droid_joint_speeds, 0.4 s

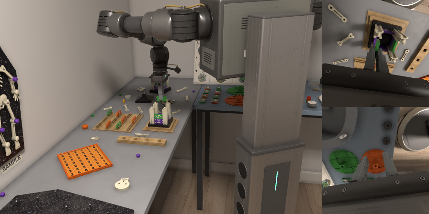R joints 102 48 -119 114 -68 0 81, 464 -340 189, 0 1 -100, -95 30 0, 34. L joints 90 41 -114 126 -71 -13 53, 396 272 141, 0 0 -100, -87 50 0, 5. Torso joints 831. Base. Camera -998 624 655, 90 -22 -37, -26 -96 -5

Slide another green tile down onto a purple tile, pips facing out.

[0.00, 0.00, 0.00, -0.01, 0.00, 0.00, -0.01, 0.69, -0.14, -0.02, -0.02, -0.11, 0.06, -0.11, -0.10, 1.00, 0.000, 0.000, 0.000, 0.000]
